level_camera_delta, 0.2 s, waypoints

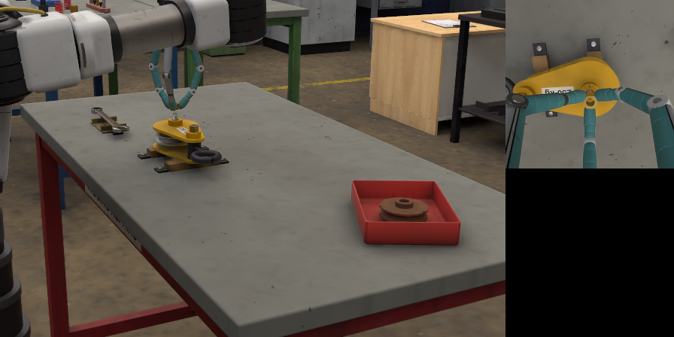R -158 406 1653, 0 100 0, 13 1 99, 12, tips 0 -12 198, 11 7 199, -11 7 199. Base. Camera 516, 0 31 95, 100 -1 0

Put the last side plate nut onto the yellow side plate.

R500501500501499499488t500509497i487492495m513493495
